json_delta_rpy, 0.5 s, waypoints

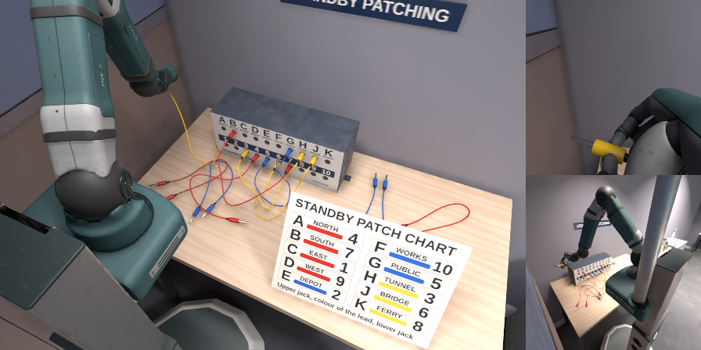R 549 280 327, 20 64 -74, 97 -25 4, 2, tips 18 34 106, 18 57 108, 6 45 63. Base. Camera -149 -433 963, 58 30 -76, 42 -91 -5

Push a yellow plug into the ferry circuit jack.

{"arm": {"position": {"x": -36.4, "y": -8.7, "z": 119.9}, "rotation": {"roll": 0.0, "pitch": 0.0, "yaw": 0.7}, "grip": 0.00, "thumb": {"thumb_x": 2.0, "thumb_y": 11.9, "thumb_z": -5.9}, "index": {"index_x": 3.7, "index_y": -14.8, "index_z": -9.8}, "middle": {"middle_x": 0.0, "middle_y": 0.0, "middle_z": 0.8}}, "base": {"forward": 0.1, "left": 0.0, "turn_left": 0.0}}
